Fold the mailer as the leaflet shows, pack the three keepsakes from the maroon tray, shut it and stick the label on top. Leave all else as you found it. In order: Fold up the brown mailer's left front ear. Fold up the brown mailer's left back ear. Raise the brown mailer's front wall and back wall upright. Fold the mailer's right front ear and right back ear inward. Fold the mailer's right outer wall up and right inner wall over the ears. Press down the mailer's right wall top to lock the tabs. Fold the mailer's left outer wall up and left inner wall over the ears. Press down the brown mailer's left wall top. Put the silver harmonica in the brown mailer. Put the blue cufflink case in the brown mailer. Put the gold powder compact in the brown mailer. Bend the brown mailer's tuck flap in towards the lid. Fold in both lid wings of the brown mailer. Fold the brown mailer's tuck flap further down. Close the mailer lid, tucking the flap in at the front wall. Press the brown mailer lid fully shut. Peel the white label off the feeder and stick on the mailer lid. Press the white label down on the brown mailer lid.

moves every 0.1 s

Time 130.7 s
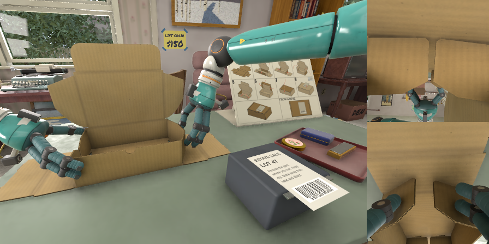C523 R497550344460591485534500406067t500458645i512542646m488542646e577488304 L441550324581553525469501595126t500584639i512423643m488419640e379493240

R499500500t500521500i500471500m500471500
R498500500i500473499m500473499
Rt500489499i500513499m500512499
R499500500t500481500
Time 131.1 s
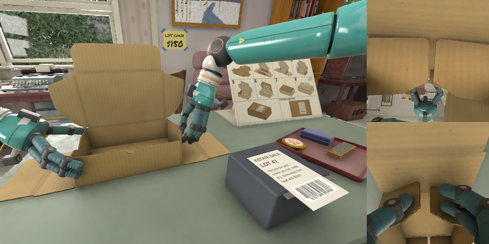C523 R497549344460591485534500406046t500466646i512529647m488530648e576488304 L441550324581553525469501595126t500584639i512423643m488419640e379493240

Ri500523500
hold
Rt500497500
Rt500522500i500473500m500473500
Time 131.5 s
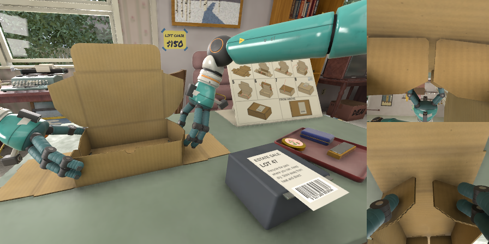C523 R497549344460591485534500406071t500455646i512544647m488544647e576488304 L441550324581553525469501595126t500584639i512423643m488419640e379493240

Ri500470500m500471500
Rt500507500i500488500m500487500
Rt500484499i500520499m500519499
R498500500m500523499
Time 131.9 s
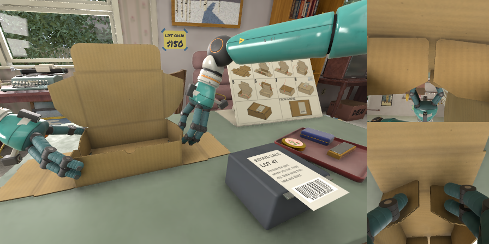C523 R497549344460591485534500406056t500461646i512534648m488534648e576488304 L441550324581553525469501595126t500584639i512423643m488419640e379493240

R491500497
R484500495i500507499
R480500493
R477500492
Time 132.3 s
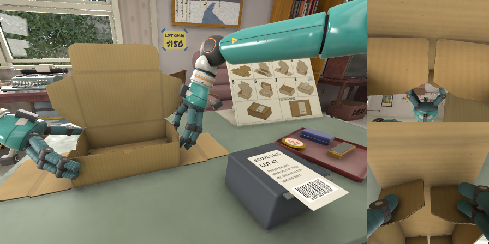C523 R492549342461591486535500406073t500454645i512545647m488545646e573488304 L439550323581553525469501595126t500583639i512423643m488419640e378493240

R474500490t500499500
R474500491
R479500492t500499500m500502500
R486500495t500501500m500499500
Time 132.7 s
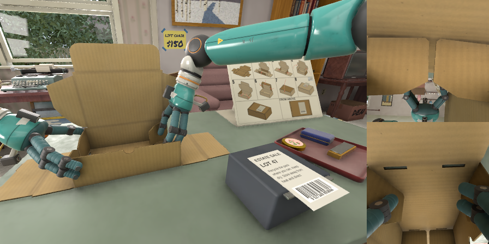C523 R482549339461591485534500406073t500454645i512545647m488544647e568489305 L440550324581553525469501595126t500583639i512423643m488419640e379493240

R501500501t500507500i500495500m500495500
R514500505t500515498i500489499m500489499
R522499508t500526495i500479497m500480497
R523499509t500529492i500475495m500476495
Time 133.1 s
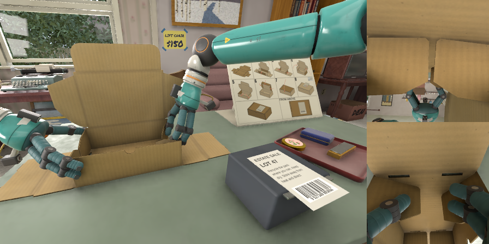C523 R488549341460591485534500406037t500475643i512530645m488528645e571488305 L440550324581553525469501595126t500584639i512423643m488419640e379493240

R522499508501498500500t500515497i500485498m500488498
R521498508502497500500t500501500i500496500m500498500
R521497508503496500500t500491504i500505502m500506502
R520497507504494500500t500488504i500508502m500508502
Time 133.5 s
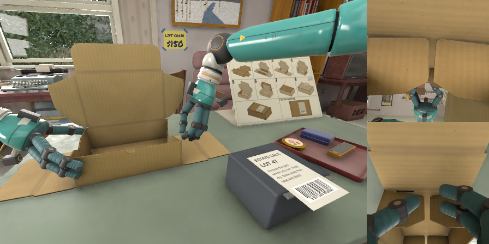C523 R498548345461591487539504408026t500479642i512523645m488523644e577487304 L441550324581553525469501595126t500584639i512423643m488419640e379493240

R519496506506491500500t500486504i500510502m500510502
R518496506508489501500t500492503i500505502m500505502
R519496507509488501500t500496501
R519495507509488500500t500502500i500497500m500497500
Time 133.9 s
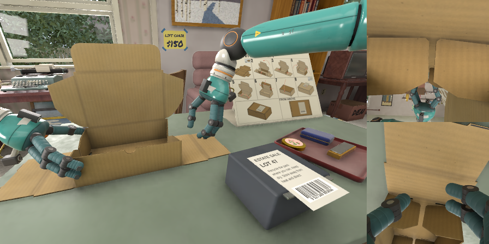C523 R506546347462592492554515417043t500469645i512529647m488530646e583485302 L441550324581553525469501595126t500584639i512423643m488419640e379493240

R518495507509488500500t500507498i500495499m500495499
R518496507509487500500t500504500i500496500m500496500
R518498507509487500500t500505499i500495499m500496499
R517500508509488500500t500513496i500489497m500489497
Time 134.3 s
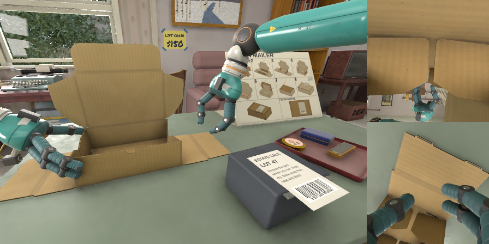C523 R514544351463593498569526432031t500476644i512524646m488524646e589483300 L441550324581553525469501595126t500584639i512423643m488419640e379493240

R515502509509488499500t500501500i500499500m500499500
R514504510509488498500t500506499i500495499m500495500
R513507510509488498500t500498503i500500502m500500502
R512510510509488497500t500501502i500498501m500498501
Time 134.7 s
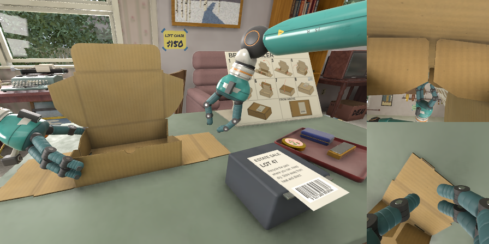C523 R520547355465594505581532450022t500481645i512519646m488520646e592483299 L441550324581553525469501595126t500584639i512423643m488419640e379493240

R511510510509489497500t500500501i500500501
R510508509508490498500t500511496i500492497m500491497
R508507507506492498500t500503499i500498500m500498500
R506507506505494498500t500508497i500494498m500494498
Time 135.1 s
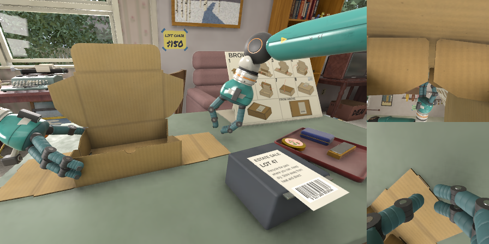C523 R524550359467594510587534465011t500487643i512515645m488515645e593484298 L441550324581553525469501595126t500584639i512423643m488419640e379493240

R503508503503496499500t500494503i500503502m500503502
R501510501501499500500
R500511500t500494502
R499511500e498502501
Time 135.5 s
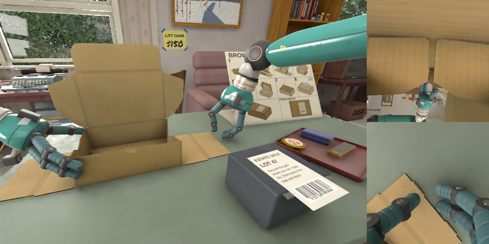C523 R525554359468594511588534468019t500482645i512518647m488517647e593486298 L441550324581553525469501595126t500584639i512423643m488419640e379493240

R498510499t500499500
R498506500
R499505499m500501500
hold
Ri500502501
Rm500503501
R498504499i500503501
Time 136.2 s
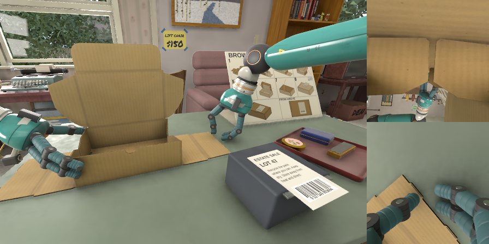C523 R525556360468594512588534468018t500481645i512516646m488516646e593486298 L441550324581553525469501595126t500584639i512423643m488419640e379493240

R493502496499501500500
R488501494499503500500i500504501
R486501494m500503501
R488500495501501502500i500503501m500503501
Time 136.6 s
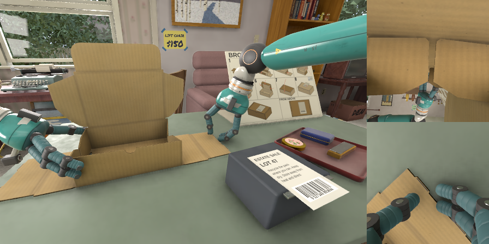C523 R521555358469594513588534466020t500481645i512518646m488519646e592486299 L441550324581553525469501595126t500583639i512423643m488419640e379493240

R492497495503500508500i500502501m500502501
R496493495504500514500i500499500m500499501
R498487495506500520500m500496500
R498481496509500524500m500493499
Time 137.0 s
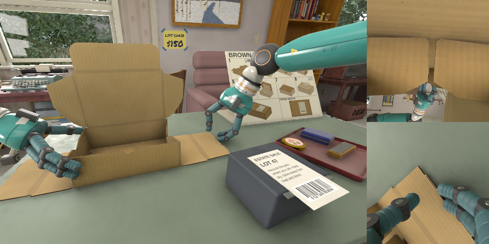C523 R520552357453586519580551469025t500481645i512519647m488527649e600487293 L440550323581553525470501595126t500583639i512423643m488419640e379493240

R495476495509500525500i500499500m500489498
R491473494508500524500m500486497
R485470493506500519500m500484496
R481470493504500512500m500487496
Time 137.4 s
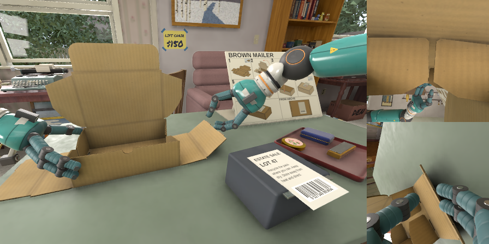C523 R518540355429564528560577477021t500481645i512518647m488519647e611489285 L440550324581553525469501595126t500584639i512423643m488419640e378493240

R476471493501500504500m500491498
R472473493499501498500
R468477492498500496500m500498500
R467483491497500495500m500501500
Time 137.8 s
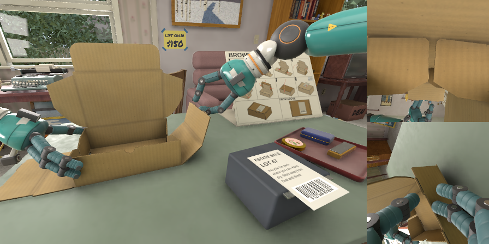C523 R506528351429564528560577477017t500481645i512518647m488512645e607484289 L440550324581553526469501595126t500584639i512423643m488419640e379493240

R466488490497500494500
R465492490497500493500m500503501
R468498491496500491500m500504501
R477502494497499491500m500504501
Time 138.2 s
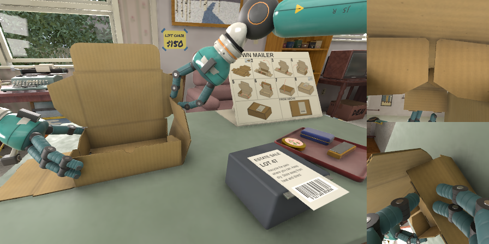C523 R492525347436573524568568473018t500481645i512518647m488514645e596482297 L440550324581553526469501595126t500584639i512423643m488419640e379493240

R500503498501494495500m500504501
R522502501505488500500m500504501
R536504503507484502500m500503501
R541507504508481502500t500501499i500499499m500500501
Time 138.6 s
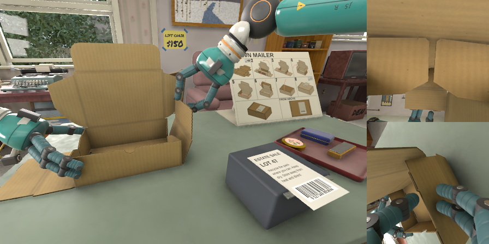C523 R498526346436574519574567489021t500481646i512518647m488518646e600481295 L440550324581553526469501595126t500584639i512423643m488419640e379493240

R542512505507479502500t500505499i500496499m500496499
R542517507506477502500t500507498i500495498m500494498
R539521508504478502500t500506498i500495499m500494498
R534523508502479502500t500497501i500502501m500502501
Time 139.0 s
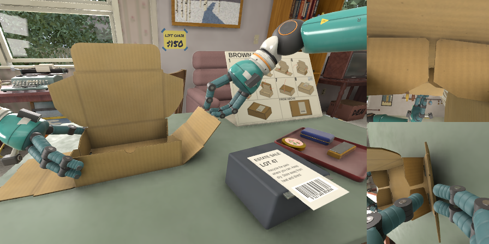C523 R517533349430571503570569518010t500487644i512514645m488514645e606486290 L441550324581553525469501595126t500584639i512423643m488419640e379493240

R527523507501481502500
R521520506501485502500
R512512503501491501500
R503504501
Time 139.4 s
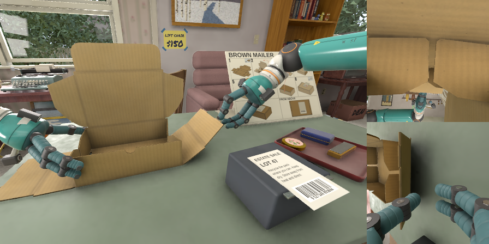C523 R526541351429569489563570534018t500482645i512517647m488517647e602492291 L441550324581553525469501595126t500584639i512423643m488419640e379493240

hold
hold
R497508499
R493516498t500497500i500503500m500503500
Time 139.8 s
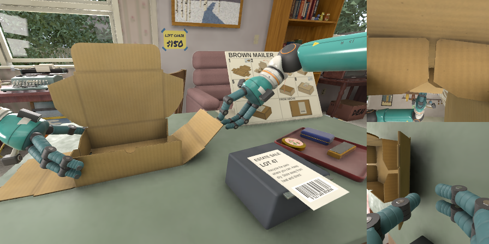C523 R525542351429569489563570534018t500482645i512517647m488517647e601493291 L441550324581553525469501595126t500584639i512423643m488419640e379493240

R489517496499500501500
R486513495499500502500t500496500i500504500m500504500
R482506494499500503500t500491500i500509500m500509500
R479499493499499505500
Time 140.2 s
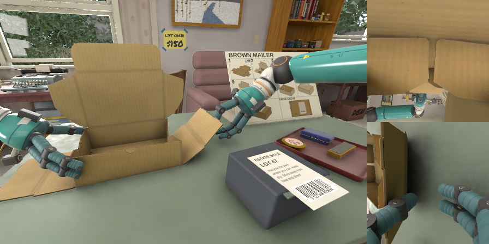C523 R520547349427568488561572534025t500478645i512521647m488521647e598497291 L441550324581553525469501595126t500584639i512423643m488419640e379493240

R477492493498499505500t500493500
R475489492498499505500t500496500
R472488491499499505500t500497500
R471489491499499505500
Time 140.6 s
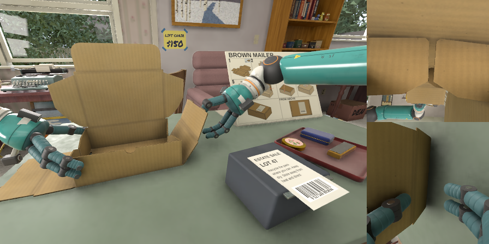C523 R508543345422561485554577533041t500470645i512528647m488528647e596499292 L441550324581553525469501595126t500584639i512423643m488419640e379493240

R470491491498499504500e491501504
R470494491499500503500t500499500e491500504
R474497491500500502500
R479499493
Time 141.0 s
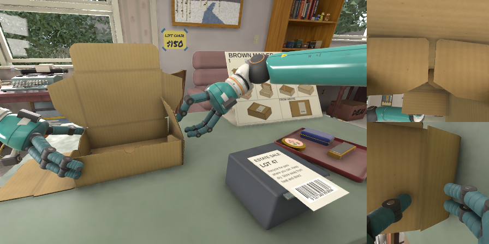C523 R496540341419557483550580532039t500471645i512528647m488528647e592500294 L440550324581553526469501595126t500584639i512423643m488419640e379493240

R488501496t500498501
hold
hold
Rt500496502
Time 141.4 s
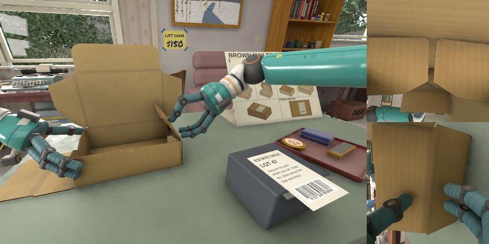C523 R493540340419556483550581532038t500472645i512528647m488528647e591500294 L440550324581553526469501595126t500584639i512423643m488419640e379493240

R498502499500500499500t500498501i500499500m500499500
R494503498502501492500t500502500i500497499m500496499
R489504497505503484500t500507498i500493498m500493498
R487506496507504478500t500513496i500489497m500489497
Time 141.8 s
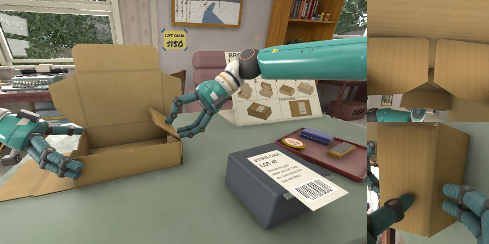C523 R491541339426566487559573534033t500475644i512525646m488524646e590496296 L440550324581553526469501595126t500584639i512423643m488419640e379493240

R488508497508504474500t500513497i500490498m500490498
R491510499509505471500t500509498
R492513499510505471500t500495502i500504502m500504502
R493516500510505470500t500492503i500506503m500506503
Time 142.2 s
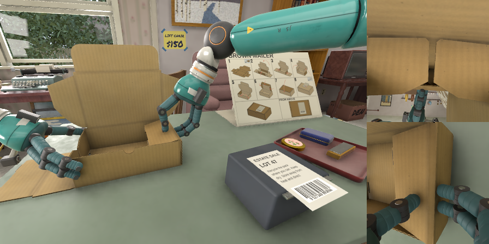C523 R488544338457590502584540536021t500481643i512519645m488519645e580483304 L440551324581553526469501595126t500584639i512423643m488419640e379493240

R494518501510505470500t500492504
R496516504510506470500t500497502m500501501
R498513505511506471500t500506499i500496499m500495499
R499508505510505475500t500509497i500495498m500494498
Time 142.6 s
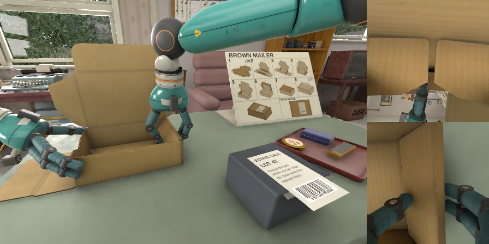C523 R486550339499598518595495531033t500474646i512524647m488524647e557479308 L441550324581553526469502595126t500584638i512423643m488419640e379493240

R499505504508504480500t500507498i500495498
R500502503505502488500t500505499i500495499m500495499
R501500502t500504499m500495499
R502500502t500505499i500495499m500494499
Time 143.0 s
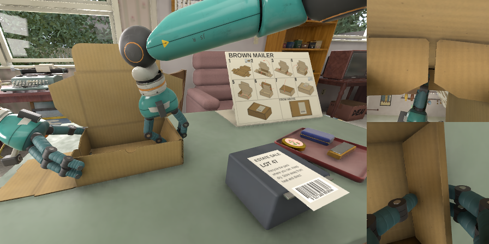C523 R486551340518595526593475527025t500479645i512520646m488520646e546478307 L441550324581553526468502595126t500584638i512423643m488419640e379493240

R502500501t500506499i500495499m500494499
Rt500508498i500495499
R501500501t500508498i500495499m500494499
R501500501t500509498i500494499m500493498
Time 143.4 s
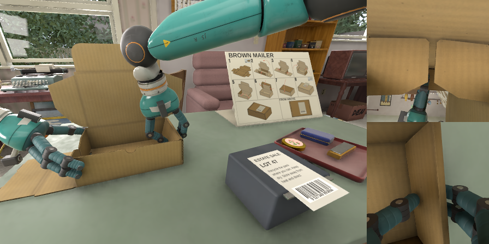C523 R487551341518595526593475527018t500482644i512517645m488517646e547478307 L441550324581553526468502595126t500584638i512423643m488419640e379493240

R501499501t500509497i500493498m500492497
Rt500509497i500492498m500491497
R500500500500500501500t500509497i500492498m500491497
R500501500498499506500t500509497i500492498m500491497
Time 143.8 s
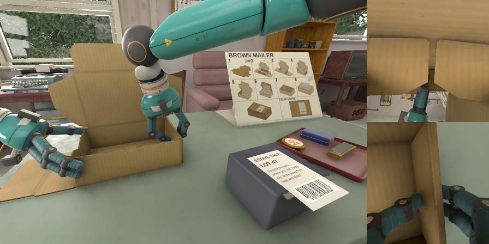C523 R488551341518595526593475526010t500486643i512514645m488514645e548478307 L440550324581553526468502595126t500584638i512423643m488419640e379493240

R501501500496498511500t500509497i500491497m500490497
R502501501495497515500t500509497i500490497m500489497
R502501501494496518500t500509497i500490497m500489497
R502502501494497519500t500511495i500490496m500489496
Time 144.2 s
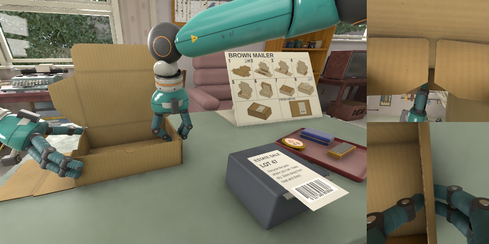C523 R488551341496598519595497532005t500489644i512511645m488511645e560479308 L440551324581553526468502595126t500584638i512423643m488419640e379493240

R502504500494497518500t500513494i500489496m500488496
R501504500494496516500t500514493i500489496
R501504500494497514500t500515493m500488496
R500504500497498509500t500516492i500489496
